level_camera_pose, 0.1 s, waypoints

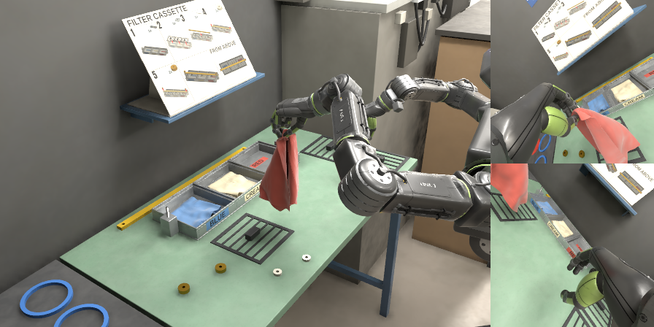R 340 732 1476, -14 99 3, -97 -15 19, 40, tips 15 20 125, 24 75 126, 6 74 126, -10 40 66, -22 39 60. L 78 563 1186, -29 94 17, 81 34 -48, 0, tips 16 -43 122, 24 -57 124, 5 -56 124, -10 -43 56, -22 -42 51. Base. Camera 915, -2 48 88, 100 5 0
R585683619486599503403485519040t500500500i500500500m500500500r500500500l500500500 L520641546471594517581534452000t500500500i500500500m500500500r500500500l500500500 B500500500

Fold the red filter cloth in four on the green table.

L519641546t502479490i498511496m500510495 B499500500
